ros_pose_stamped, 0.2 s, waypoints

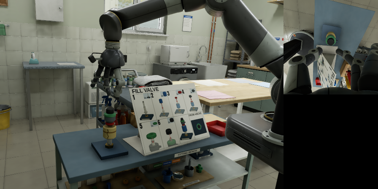R 421 529 1044, 0 -1 -100, 95 31 -1, 42, tips 0 -39 175, 30 122 159, 0 27 177, -30 119 162. Camera -482 702 1259, 92 -31 -23, -31 -95 5
pose: {position: {x: 0.4213, y: 0.5293, z: 1.0440}, orientation: {x: 0.586, y: 0.810, z: -0.004, w: 0.001}}
gripper: {position: 0.0420}
thumb: {thumb_x: 0.0000, thumb_y: -0.0387, thumb_z: 0.1753}
index: {index_x: 0.0303, index_y: 0.1222, index_z: 0.1593}
middle: {middle_x: 0.0000, middle_y: 0.0267, middle_z: 0.1765}
ring: {ring_x: -0.0303, ring_y: 0.1195, ring_z: 0.1616}

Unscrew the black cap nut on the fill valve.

pose: {position: {x: 0.4196, y: 0.5395, z: 1.0197}, orientation: {x: 0.600, y: 0.800, z: 0.001, w: 0.000}}
gripper: {position: 0.0401}
thumb: {thumb_x: 0.0000, thumb_y: -0.0357, thumb_z: 0.1763}
index: {index_x: 0.0303, index_y: 0.1235, index_z: 0.1578}
middle: {middle_x: 0.0000, middle_y: 0.0336, middle_z: 0.1785}
ring: {ring_x: -0.0303, ring_y: 0.1239, ring_z: 0.1583}
